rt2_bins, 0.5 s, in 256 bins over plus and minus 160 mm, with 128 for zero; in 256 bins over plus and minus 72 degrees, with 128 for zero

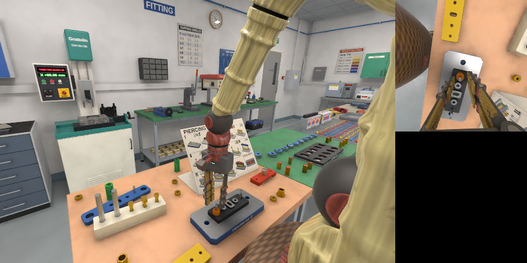R 368 32 96, 0 -1 -100, 91 40 0, 35. Base. Camera -44 337 496, 83 -47 -29, -49 -87 1

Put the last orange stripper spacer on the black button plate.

0 192 167 167 128 128 148 176 128 128 128
